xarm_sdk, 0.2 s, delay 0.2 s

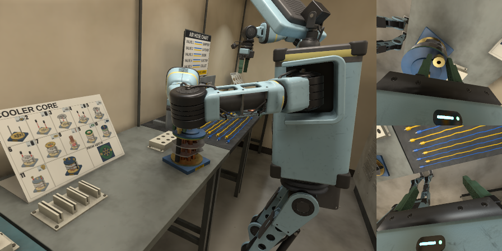R 339 -369 406, 0 0 -100, 0 -100 0, 110. L 429 197 182, 0 0 -100, 98 18 0, 35. Base. Camera 26 965 493, 41 -86 -32, -89 -45 9
right.set_servo_cartesian([339.2, -368.6, 405.5, 179.9, -0.1, -0.1])
right.set_gripper_position(850)
left.set_servo_cartesian([429.0, 196.5, 182.4, 179.7, 0.1, 100.3])
left.set_gripper_position(273)
base.move(0.0, 0.0, 0.0)

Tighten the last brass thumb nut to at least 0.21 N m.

right.set_servo_cartesian([339.2, -368.7, 405.4, 179.9, -0.1, -0.1])
left.set_servo_cartesian([428.3, 195.7, 182.5, 179.7, 0.1, 71.2])
left.set_gripper_position(134)
base.move(0.0, 0.1, 0.0)
